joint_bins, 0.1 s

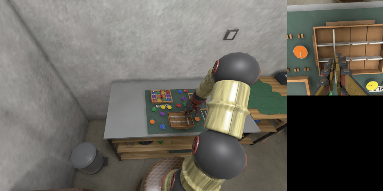R joints 40 16 38 99 7 22 -30, 437 -321 74, 9 -2 -100, 27 96 0, 2. Torso joints 236. Base. Camera 50 163 943, 60 -20 -77, -31 -95 0

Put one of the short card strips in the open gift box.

128 129 128 128 128 127 128 0 128 128 128 128
